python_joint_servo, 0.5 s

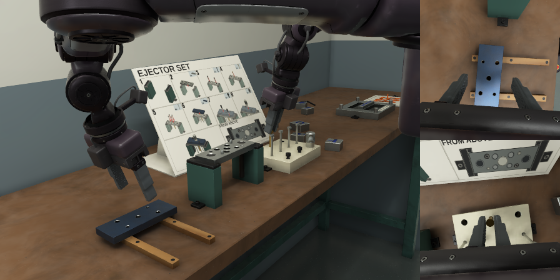R joints 109 49 -124 102 -58 -6 -35, 552 -259 85, 31 -2 -95, -8 -100 -1, 14. L joints 96 51 -106 85 -68 20 -145, 536 237 87, -1 -33 -94, -100 3 0, 75. Torso joints 749. Base. Camera -15 655 375, 63 -72 -29, -76 -65 -4
right.servo_j([1.904, 0.863, -2.156, 1.778, -1.021, -0.112, -0.613])
right.gripper.move(0.014)
left.servo_j([1.669, 0.892, -1.846, 1.491, -1.183, 0.352, -2.534])
left.gripper.move(0.075)
torso.move(0.749)
base.move(0.000, 0.000, 0.000)

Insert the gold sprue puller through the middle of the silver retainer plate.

right.servo_j([1.943, 0.876, -2.136, 1.794, -1.067, -0.087, -0.608])
right.gripper.move(0.000)
left.servo_j([1.669, 0.893, -1.846, 1.493, -1.183, 0.351, -2.534])
